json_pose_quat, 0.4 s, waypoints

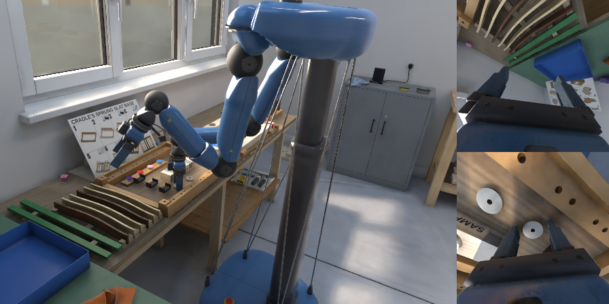R 397 117 4, 0 0 -100, -71 71 0, 58. L 386 475 281, 44 38 -82, -65 76 0, 94. Base. Camera -389 1230 790, 40 -82 -41, -88 -47 7
{"right": {"position": [0.397, 0.117, 0.004], "rotation": [0.000, 0.384, -0.923, 0.000], "gripper": 0.058}, "left": {"position": [0.386, 0.475, 0.281], "rotation": [0.285, -0.328, 0.895, 0.105], "gripper": 0.094}, "base": [0.000, 0.000, 0.000]}

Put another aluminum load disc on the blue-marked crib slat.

{"right": {"position": [0.397, 0.118, 0.004], "rotation": [-0.001, 0.384, -0.923, -0.001], "gripper": 0.002}}
